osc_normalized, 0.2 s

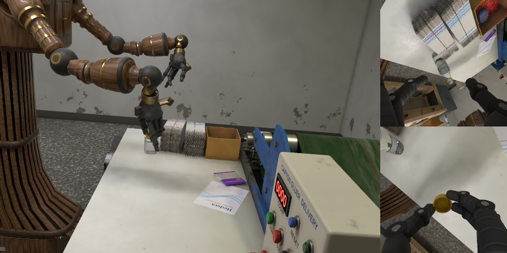R 614 -469 209, -1 29 -96, 65 -73 -22, 25, tips 0 -23 145, 23 13 147, 0 20 147, -23 85 142. L 684 84 300, -5 -62 -78, 66 -61 44, 64, tips 0 47 145, 23 -101 130, 0 -35 147, -23 -101 130. Camera 728 -1691 662, 3 95 -32, 100 0 8

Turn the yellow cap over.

[0.093, 0.331, 0.014, 0.081, 0.014, -0.162, 0.84, 0.000, 0.000, 0.000, 0.000, 0.000, 0.000, 0.000, 0.000, 0.000, 0.000, 0.000, 0.000, 0.023, -0.099, -0.034, -0.104, 0.038, 0.134, 0.17, 0.000, -0.027, 0.000, 0.000, 0.000, 0.000, 0.000, 0.015, 0.000, 0.000, 0.000, 0.000]
